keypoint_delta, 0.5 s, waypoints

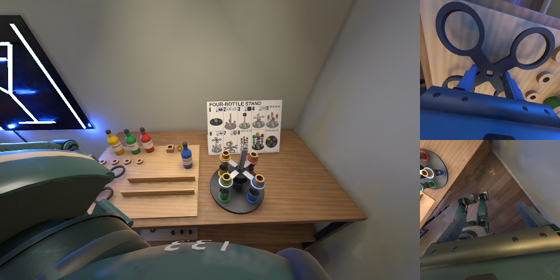R 381 136 19, 0 100 0, 87 0 -50, 110. L -508 546 357, 1 100 1, -4 -1 100, 54. Base. Head 30 40. Camera 596, 0 64 77, 100 0 0

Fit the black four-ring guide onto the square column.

R500500500 L598425501504501493501500505 B500500500 E500500
